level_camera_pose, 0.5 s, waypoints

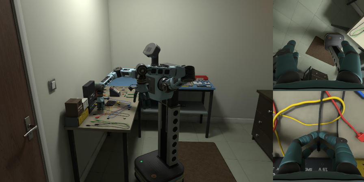R -360 768 1769, 1 100 0, -9 0 -100, 1, tips 19 -8 130, 19 8 130, -19 11 130, -19 -10 130. L 27 464 1149, 0 100 0, -46 0 89, 112, tips 19 66 131, 19 -66 131, -19 -66 131, -19 66 131. Base. Camera 1600, 0 31 95, 100 1 0
R410692692501600500491500400001t500500500i500500500m500500500r500500500 L507616537500600500454500589112t500500500i500500500m500500500r500500500 B500500500

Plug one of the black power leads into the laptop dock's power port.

R399691690492600501488500401000t500530478i500458463m500457463r500543462 L507616537500600499454500589112
